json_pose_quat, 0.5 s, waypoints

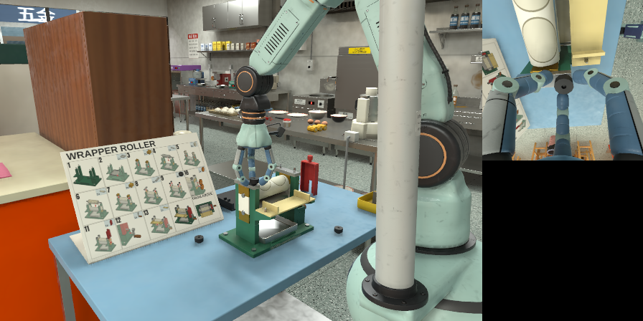R 384 76 198, 0 0 -100, -83 56 0, 31, tips 0 -23 146, 20 12 147, -21 12 147. Base. Camera -286 672 501, 74 -61 -27, -64 -77 0
{"arm": {"position": [0.384, 0.076, 0.198], "rotation": [0.000, 0.467, -0.884, -0.001], "gripper": 0.031, "thumb": [0.000, -0.023, 0.146], "index": [0.020, 0.012, 0.147], "middle": [-0.021, 0.012, 0.147]}, "base": [0.000, 0.000, 0.000]}

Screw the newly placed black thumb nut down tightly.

{"arm": {"position": [0.383, 0.076, 0.198], "rotation": [0.001, 0.706, -0.708, -0.001], "gripper": 0.007, "thumb": [0.000, -0.015, 0.146], "index": [0.017, 0.010, 0.146], "middle": [-0.012, 0.007, 0.146]}}
